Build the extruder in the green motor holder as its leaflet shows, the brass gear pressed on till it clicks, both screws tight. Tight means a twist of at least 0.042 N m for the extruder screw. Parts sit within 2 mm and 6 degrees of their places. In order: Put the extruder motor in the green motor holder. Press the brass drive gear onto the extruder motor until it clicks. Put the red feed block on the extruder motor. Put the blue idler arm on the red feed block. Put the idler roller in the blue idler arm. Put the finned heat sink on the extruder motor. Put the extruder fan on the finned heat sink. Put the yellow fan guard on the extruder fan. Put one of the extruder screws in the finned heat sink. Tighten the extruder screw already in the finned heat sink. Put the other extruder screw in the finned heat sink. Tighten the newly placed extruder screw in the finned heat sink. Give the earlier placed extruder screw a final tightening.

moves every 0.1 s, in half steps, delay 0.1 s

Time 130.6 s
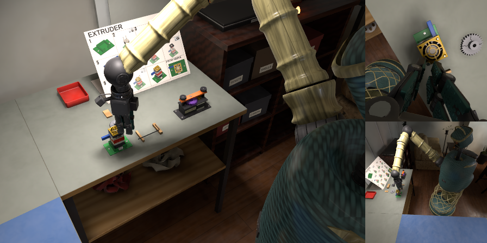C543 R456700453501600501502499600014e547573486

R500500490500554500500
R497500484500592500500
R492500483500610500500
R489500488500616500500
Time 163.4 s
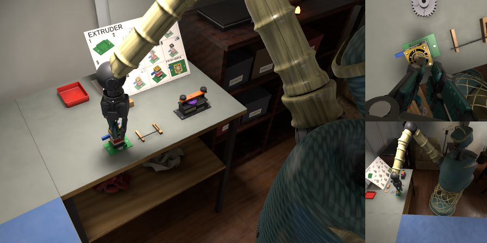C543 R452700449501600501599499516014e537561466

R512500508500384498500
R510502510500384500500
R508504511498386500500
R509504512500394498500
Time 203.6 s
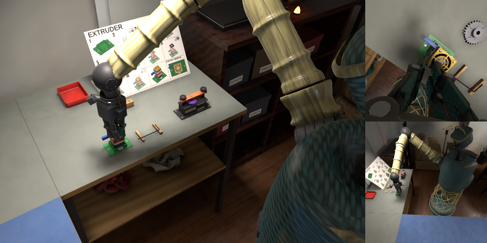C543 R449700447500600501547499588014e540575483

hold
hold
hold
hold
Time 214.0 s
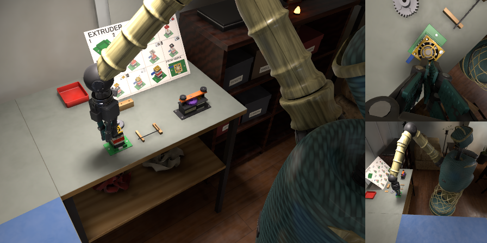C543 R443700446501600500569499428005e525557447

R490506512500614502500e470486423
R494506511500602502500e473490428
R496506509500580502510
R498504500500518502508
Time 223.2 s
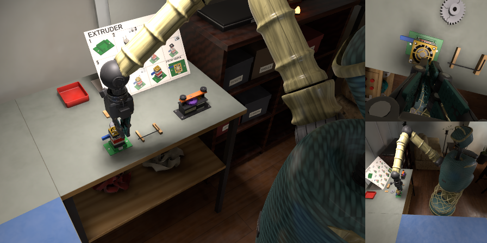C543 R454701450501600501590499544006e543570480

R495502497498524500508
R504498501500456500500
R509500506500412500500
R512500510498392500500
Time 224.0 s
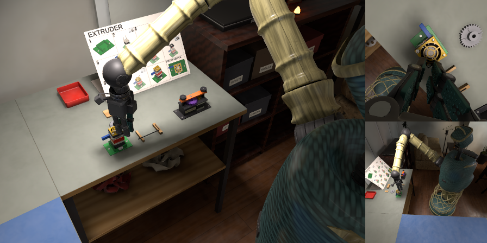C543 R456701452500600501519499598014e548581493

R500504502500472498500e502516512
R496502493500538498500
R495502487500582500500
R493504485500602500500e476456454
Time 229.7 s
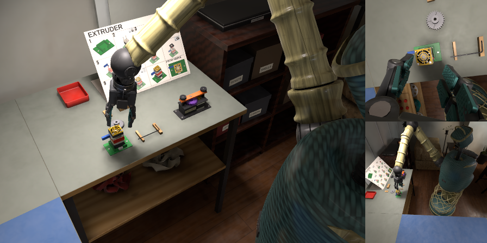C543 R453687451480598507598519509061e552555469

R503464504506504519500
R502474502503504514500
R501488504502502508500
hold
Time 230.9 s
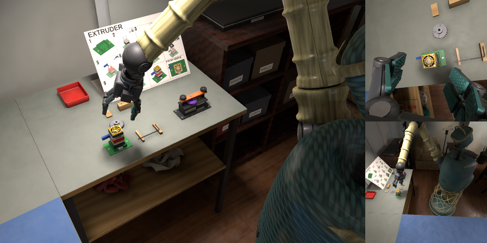C543 R453680452468594512595532507080e560546460

hold
hold
hold
hold
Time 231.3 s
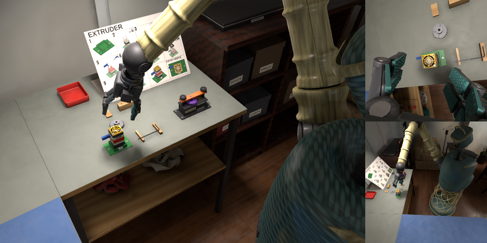C543 R453680452468594512595532507080e560546460

done
